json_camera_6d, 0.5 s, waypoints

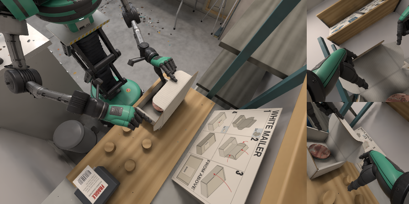R -68 79 566, 35 52 78, 93 -11 -34, 71, tips 15 -12 123, 15 104 124, 6 44 74, -10 40 66, -21 39 60. L 74 -91 627, 51 85 10, -29 6 95, 68, tips 15 12 123, 15 -98 126, 6 -44 74, -10 -40 66, -21 -39 60. Base. Camera 715, 4 -43 -90
{"right": {"position": [-0.068, 0.079, 0.566], "rotation": [0.094, -0.849, 0.520, 0.933, -0.108, -0.344], "gripper": 0.071, "thumb": [0.015, -0.012, 0.123], "index": [0.015, 0.104, 0.124], "middle": [0.006, 0.044, 0.074], "ring": [-0.010, 0.040, 0.066], "little": [-0.021, 0.039, 0.060]}, "left": {"position": [0.074, -0.091, 0.627], "rotation": [-0.807, 0.519, -0.282, -0.293, 0.062, 0.954], "gripper": 0.068, "thumb": [0.015, 0.012, 0.123], "index": [0.015, -0.098, 0.126], "middle": [0.006, -0.044, 0.074], "ring": [-0.010, -0.040, 0.066], "little": [-0.021, -0.039, 0.060]}, "base": [0.000, 0.000, 0.000]}

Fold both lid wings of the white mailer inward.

{"right": {"position": [-0.038, 0.125, 0.528], "rotation": [0.359, -0.828, 0.431, 0.785, 0.018, -0.619], "gripper": 0.071, "thumb": [0.015, -0.013, 0.123], "index": [0.015, 0.105, 0.124], "middle": [0.006, 0.044, 0.073], "ring": [-0.010, 0.040, 0.066], "little": [-0.021, 0.039, 0.060]}, "left": {"position": [0.082, -0.065, 0.666], "rotation": [-0.807, 0.519, -0.284, -0.308, 0.041, 0.950], "gripper": 0.066, "thumb": [0.015, 0.012, 0.123], "index": [0.016, -0.096, 0.126], "middle": [0.006, -0.044, 0.074], "ring": [-0.010, -0.040, 0.067], "little": [-0.021, -0.039, 0.060]}, "base": [0.000, 0.000, 0.000]}
